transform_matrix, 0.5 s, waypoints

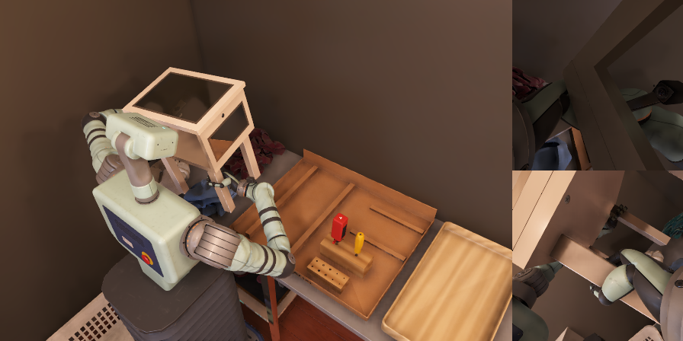R 289 89 345, -85 47 22, 48 88 0, 0, tips 10 30 99, 16 44 99, 4 38 100. L 463 313 392, -29 -96 -3, -94 28 18, 0, tips 5 -35 98, 17 -41 99, 4 -43 102. Base. Camera -327 -787 1373, 51 51 -69, 64 -76 -9
right matrix: 0.191 0.483 -0.854 0.289 -0.107 0.875 0.471 0.089 0.976 0.001 0.219 0.345; gripper: 0.000; thumb: 0.010 0.030 0.099; index: 0.016 0.044 0.099; middle: 0.004 0.038 0.100
left matrix: 0.162 -0.945 -0.285 0.463 -0.080 0.276 -0.958 0.313 0.984 0.178 -0.031 0.392; gripper: 0.000; thumb: 0.005 -0.035 0.098; index: 0.017 -0.041 0.099; middle: 0.004 -0.043 0.102
base: 0.000 0.000 0.000

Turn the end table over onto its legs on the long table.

right matrix: 0.183 0.419 -0.889 0.305 -0.096 0.908 0.408 0.147 0.978 0.011 0.206 0.331; thumb: 0.019 0.067 0.077; index: 0.017 0.028 0.092; middle: 0.004 0.030 0.096
left matrix: 0.186 -0.956 -0.227 0.463 -0.101 0.211 -0.972 0.380 0.977 0.204 -0.057 0.379; thumb: 0.019 -0.068 0.076; index: 0.017 -0.025 0.091; middle: 0.004 -0.029 0.095
